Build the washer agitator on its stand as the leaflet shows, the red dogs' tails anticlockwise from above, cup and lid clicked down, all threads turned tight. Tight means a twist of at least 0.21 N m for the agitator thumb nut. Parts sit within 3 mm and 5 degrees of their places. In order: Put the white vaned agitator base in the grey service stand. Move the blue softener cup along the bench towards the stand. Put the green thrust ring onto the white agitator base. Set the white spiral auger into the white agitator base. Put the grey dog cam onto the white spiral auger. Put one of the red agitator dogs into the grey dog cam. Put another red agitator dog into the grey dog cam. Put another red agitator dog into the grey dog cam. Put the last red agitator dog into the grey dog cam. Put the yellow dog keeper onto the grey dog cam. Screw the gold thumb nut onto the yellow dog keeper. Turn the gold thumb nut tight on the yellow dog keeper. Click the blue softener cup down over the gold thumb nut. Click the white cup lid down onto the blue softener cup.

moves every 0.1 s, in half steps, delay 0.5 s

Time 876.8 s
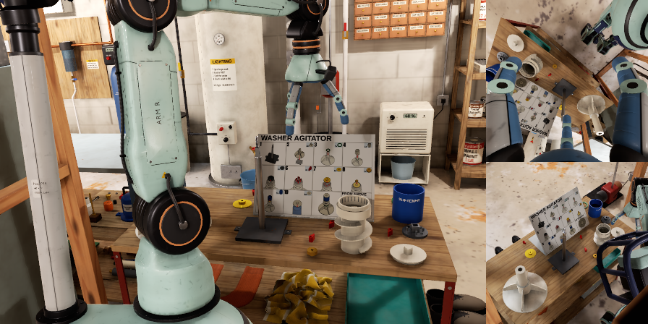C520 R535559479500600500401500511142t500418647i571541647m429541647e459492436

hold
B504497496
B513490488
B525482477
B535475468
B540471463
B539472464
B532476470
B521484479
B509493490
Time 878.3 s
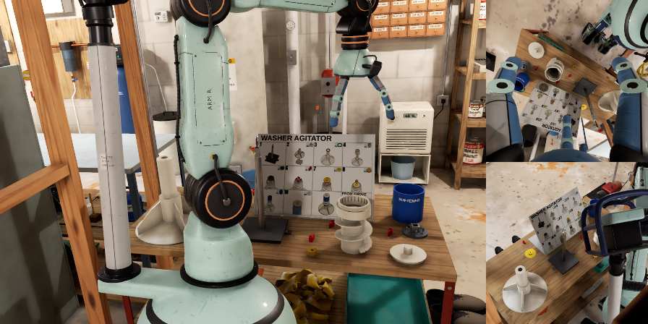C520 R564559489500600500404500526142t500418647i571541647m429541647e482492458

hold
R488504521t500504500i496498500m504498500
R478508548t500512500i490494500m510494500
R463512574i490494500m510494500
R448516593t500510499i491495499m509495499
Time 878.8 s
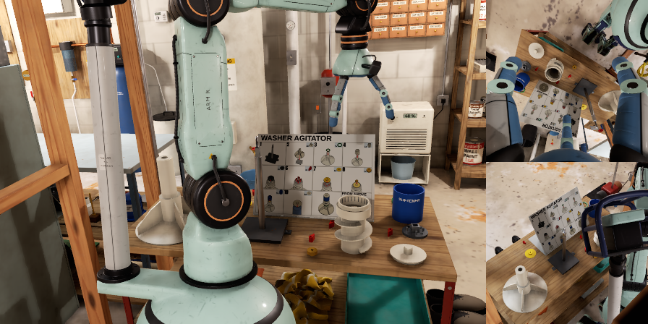C520 R563559488500600500403500526142t500418647i571541647m429541647e481492458

R432518601t500506500i491495500m509495500
R422518599t500505500i490495500m510495500
R411520590t500505500i490494500m510494500
R404520583t500507500i490494500m510494500
R396520577t500508500i490494500m510494500
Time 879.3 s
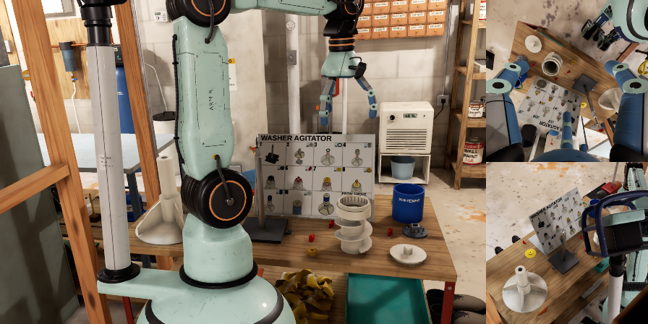C520 R555562503501600499403501526122t500431647i560534647m440534647e481492457

R394522569t500508500i491495500m509495500
R395524564t500508500i496498500m504498500
R401524559t500508500i497498500m503498500
R416520550t500509500
R432516541t500502500i492495499m508495499
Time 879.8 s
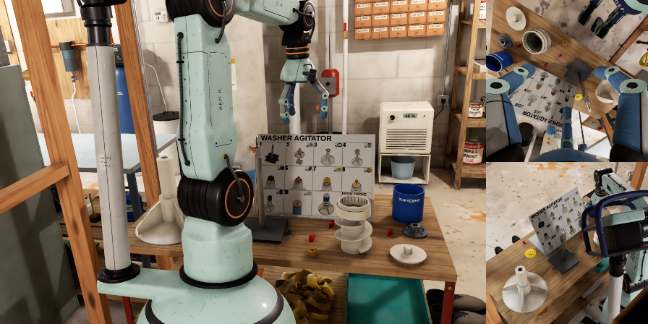C520 R530567528501600499403502526093t500441647i545526647m455526647e483492455

R450514532t500513498i479488495m521488495
R466510523501500503500t500506499i494497499m506497499
R482506512t500501500i507504501m493504501
R495502504
hold
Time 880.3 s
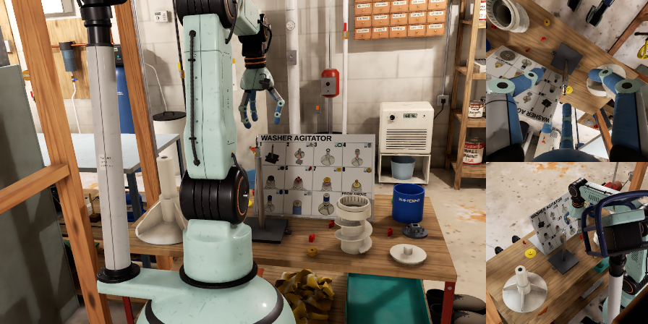C520 R505573543501600500403501526075t500452647i539522647m461522647e486493459

hold
hold
hold
hold
R483504508
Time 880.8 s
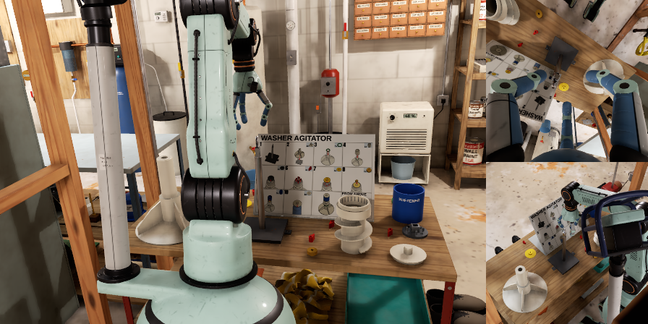C520 R500574546500600500403500526073t500455646i538522647m462522647e486493462

R460508517500502500500
R435516529
R415524537500502500500
R402530543500504500500
R396534544502506501500
R393536544501506503500
R395536545501504503500
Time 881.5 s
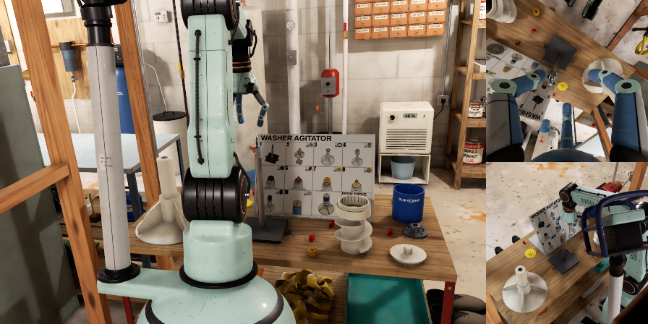C520 R494575548500600500404500527074t500455646i539523647m461523647e486494465

R394536547502504501500
R395536545502506501500
R402536543
R408536540501504503500
R422532534
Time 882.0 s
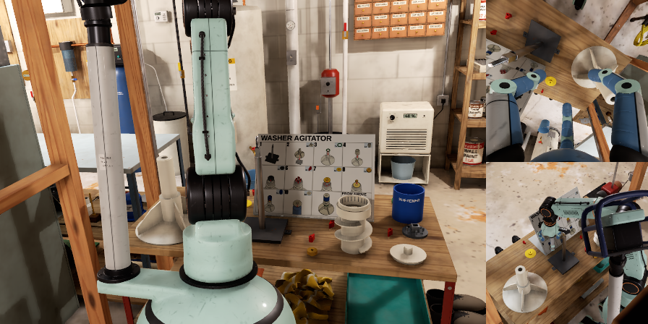C520 R466584560501600499405501531075t500455646i539523647m461523647e481499480

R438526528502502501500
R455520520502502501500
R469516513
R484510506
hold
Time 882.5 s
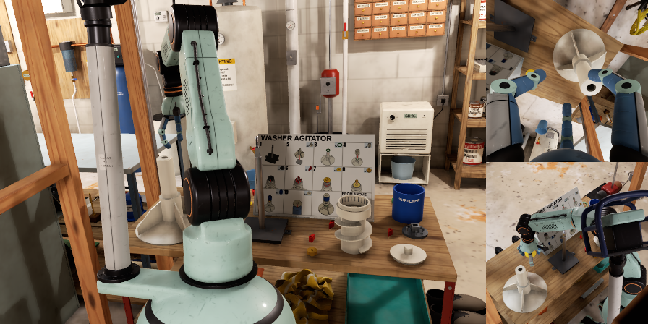C520 R439594572501600499406501535075t500455646i539523647m461523647e470508496

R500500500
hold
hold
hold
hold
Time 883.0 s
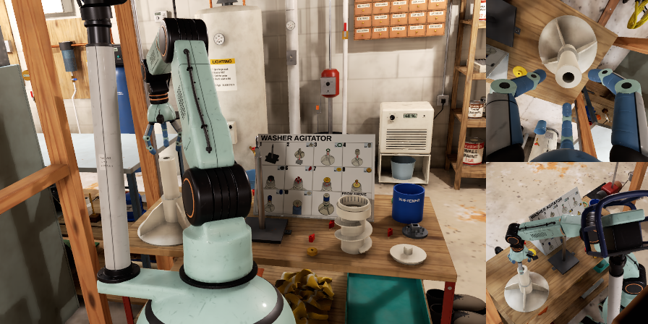C520 R430598576500600500407500536075t500455646i539523647m461523647e466512500

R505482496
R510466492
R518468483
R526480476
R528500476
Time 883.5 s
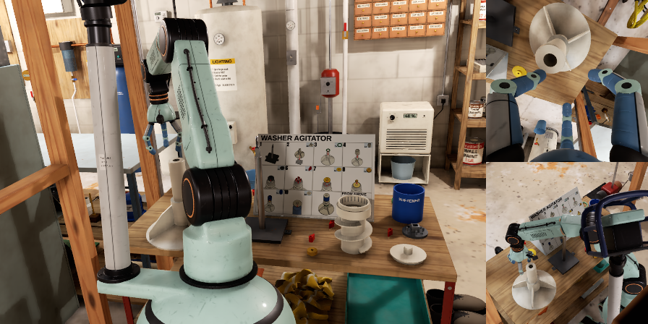C520 R430598576500600500407500536075t500455646i539523647m461523647e466512500

R526516479
R516524487
R507522493
R501512498
R500504500
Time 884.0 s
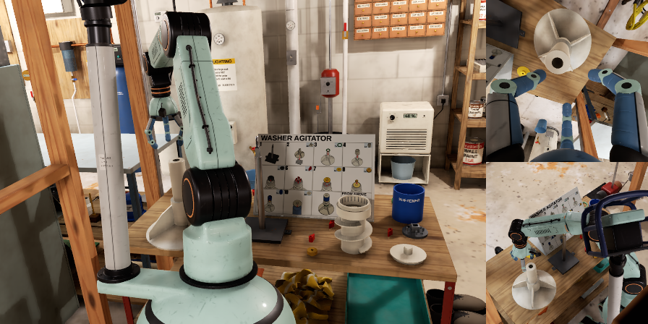C520 R435592572500600501407500536075t500455646i539523647m461523647e470507494

hold
hold
hold
hold
hold
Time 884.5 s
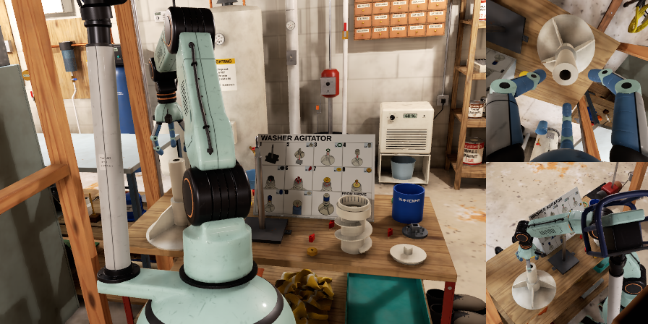C520 R438597569500600500407500535075t500455646i539523647m461523647e471506493

R504520498
R505538496
R505544496
R505546496
R503542499
R500532500
R500518500
hold
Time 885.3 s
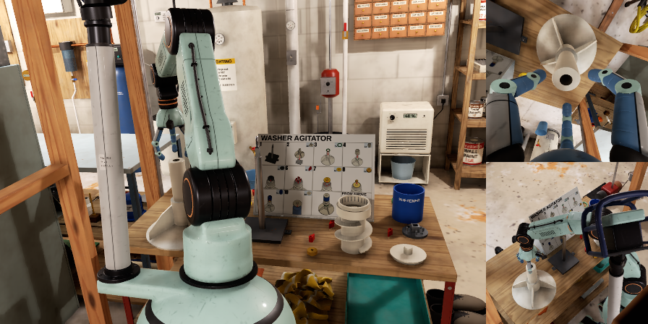C520 R438604568500600500406500535075t500455646i539523647m461523647e470507495

hold
hold
hold
hold
R498500499
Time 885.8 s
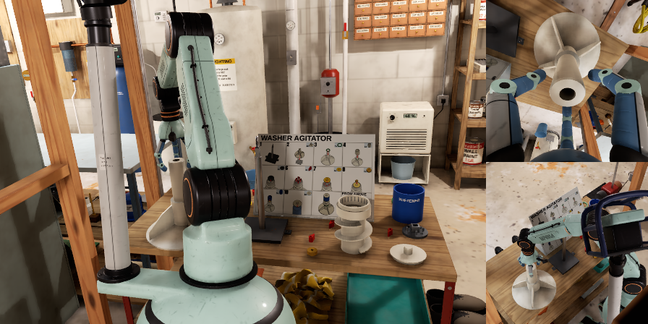C520 R439611568500600500406500535075t500455646i539523647m461523647e470509497

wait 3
Rt500512500i490494500m510494500
hold
Rt500512500i489494500m511494500
Rt500501500i498499500m502499500
Rt500507498i492495497m508495497
Rt500515495i483490493m518490493
Rt500522491i473485487m527485487
Rt500521492
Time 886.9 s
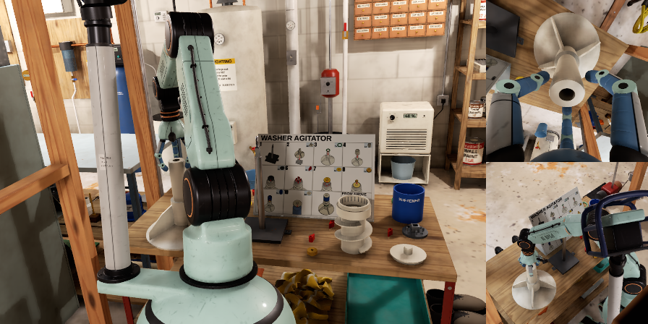C520 R439611568500600500406500535056t500465647i532518647m468518647e470509497

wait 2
R500472500i476485488
R500444500
R507416497
R515394496
R522388493
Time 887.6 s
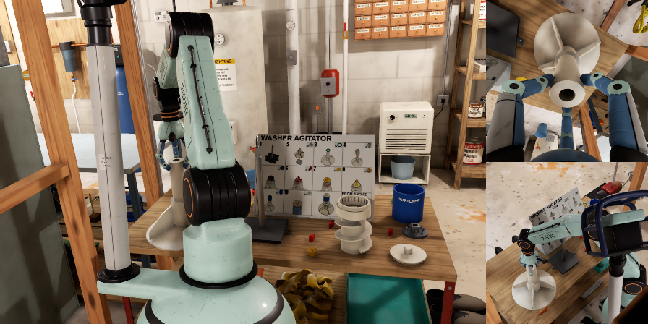C520 R439611568500600500407500536047t500469646i527516646m472516646e470509497

R527392489
R530398484498502499500
R531396480
R531398475
R531398472
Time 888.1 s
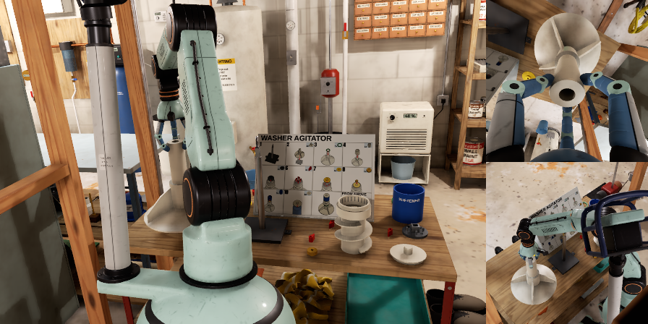C520 R441589567500600501407500536046t500469646i527515646m473516646e473503489

R528402468
R528402466
R527404463500502500500
R528404461
R536408464i474487488m524484488
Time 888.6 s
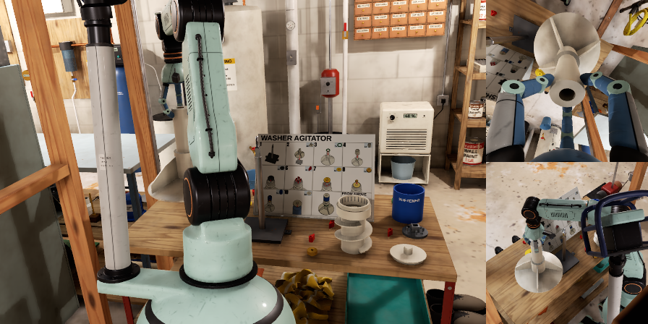C520 R451559561500600500407500536046t500469646i527515646m473516646e478498479

R547412469
R567424480
R582438492498502499500
R593458505
R597476517
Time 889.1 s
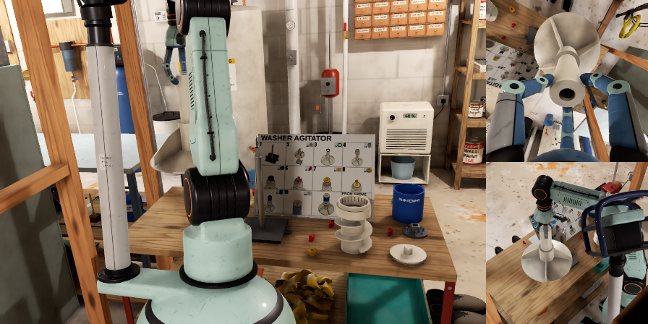C520 R458536552500600501407500537046t500469646i527515646m473516646e482495470

R599490525
R599498528i476485488m526486487
R592506528
R579508526501502498500
R558508522
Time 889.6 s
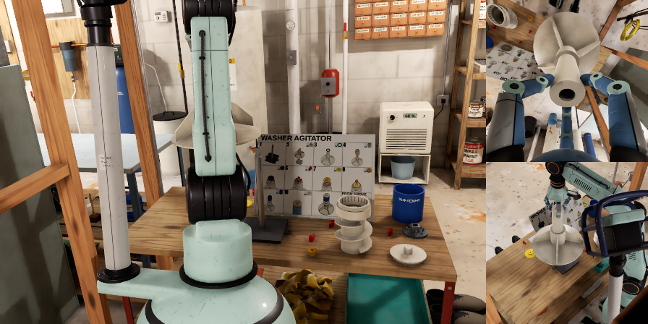C520 R481522550499600500408500538046t500469646i527516646m472515646e485496472

R538508516
R519506508
hold
hold
hold
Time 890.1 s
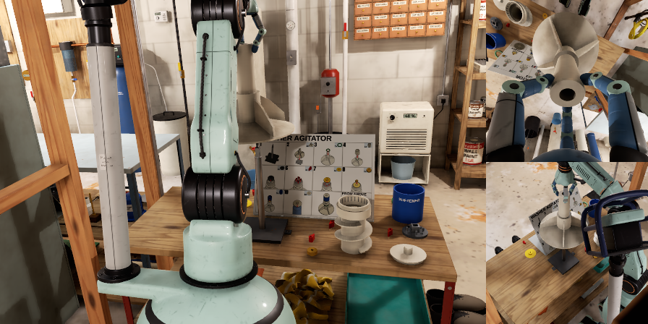C520 R504523557500600500408500539046t500469646i527516646m473516646e489499480

hold
hold
hold
R500510500
R502524501499500502500
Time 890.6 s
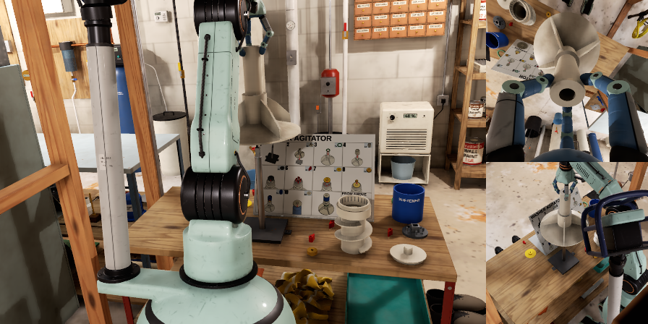C520 R506525558500600500408500539046t500469646i527516646m473516646e490500481

R500530500
R501530498
R499526497i474487488m524484488
R499520497
R500510500
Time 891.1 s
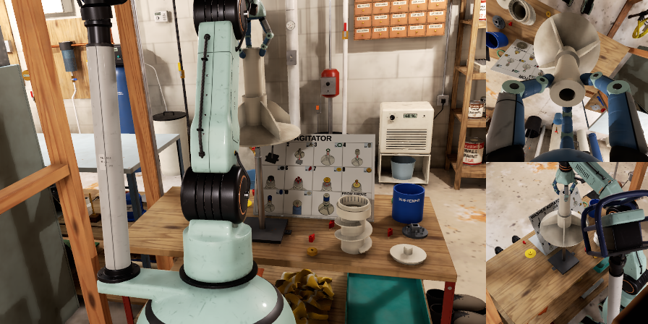C520 R506528559500600500408500539046t500469646i527516646m473516646e490499480

R500500500
hold
Ri476486488m526486487
hold
hold
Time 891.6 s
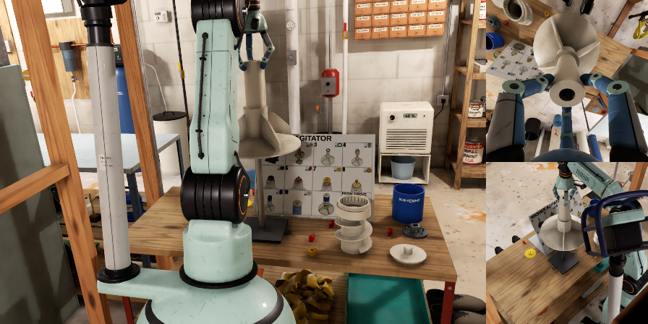C520 R506535558499600499408500539046t500469646i527516646m472515646e489498477

R498496499
R498502499
R501506498
R501506498
R501504498
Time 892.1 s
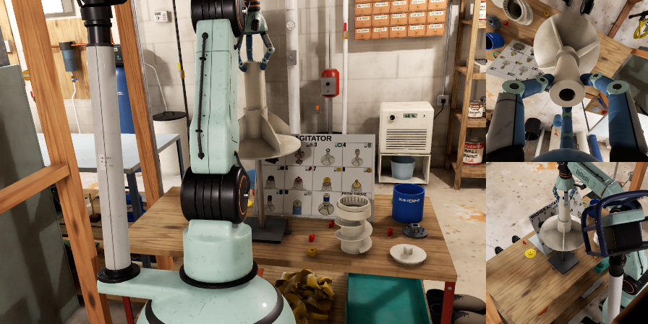C520 R506536559499600499408500539046t500469646i527516646m473516646e489498477

R500504500
R498506499
R498506499
R500506500
R500506500
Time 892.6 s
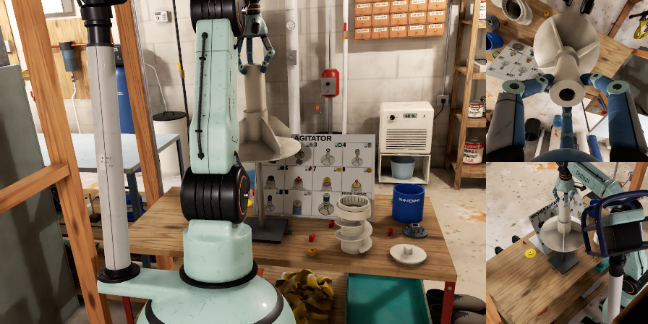C520 R506538558499600499408500539046t500469646i527516646m473516646e489498476

R499506497
R499506497
R500504500
R500506500
R500506500
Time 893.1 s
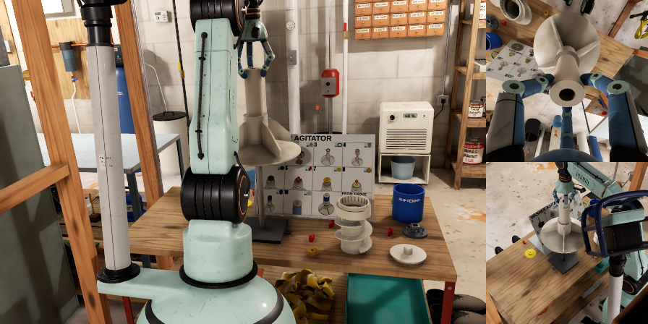C520 R506541559500600499408500539046t500469646i527516646m473516646e489497476

R499506497
R499502497
R500498500
hold
hold
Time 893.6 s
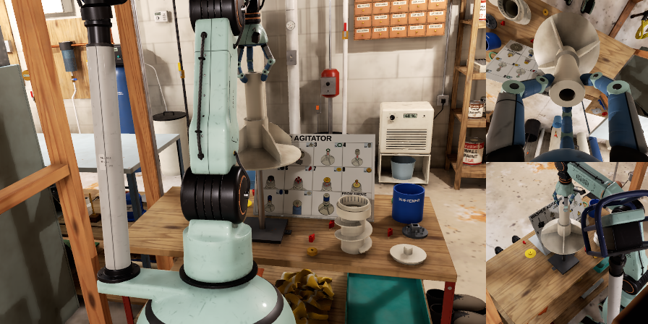C520 R506544559500600499408500539046t500469646i527516646m473516646e489497475

hold
R499520497
R499548497
R500566500
R500574500
R500582500
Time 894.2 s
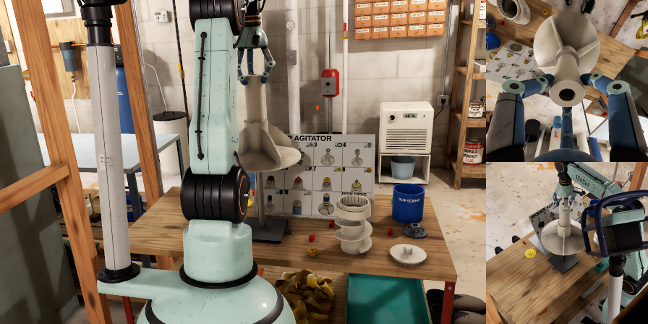C520 R506545559499600499408500539046t500469646i527516646m473516646e489497475

R500582500
R500582500
R500582500
R500584500
R501584503i474486488m524485488
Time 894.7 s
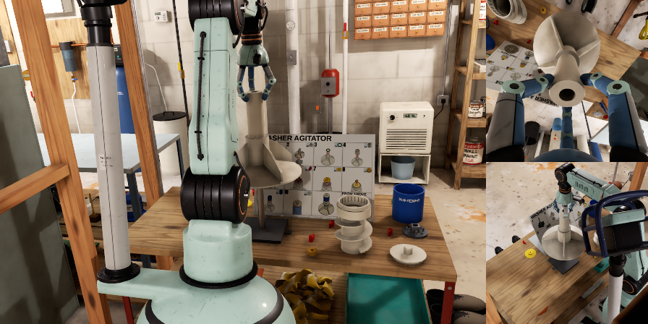C520 R506563558499600499408500539046t500469646i527516646m473516646e489497474

R501580503
R501576503
R501564503
R501548503i472488487m522484488
R501532503
